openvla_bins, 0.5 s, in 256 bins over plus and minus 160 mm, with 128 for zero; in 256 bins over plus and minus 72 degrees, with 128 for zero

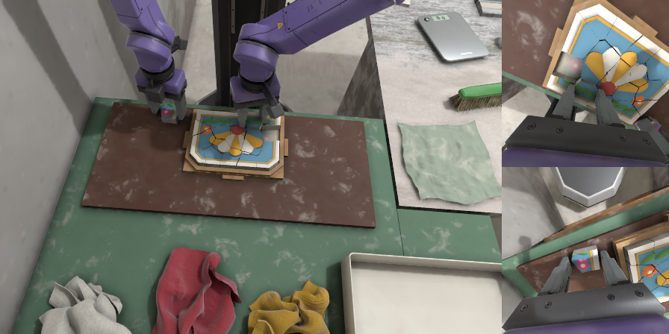R -197 -139 821, -5 48 88, 97 24 -7, 56. L 3 -115 795, -5 47 88, -97 19 -16, 39. Camera 704, 5 -47 -88

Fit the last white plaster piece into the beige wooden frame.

129 122 117 128 128 128 101 128 126 124 127 128 128 147
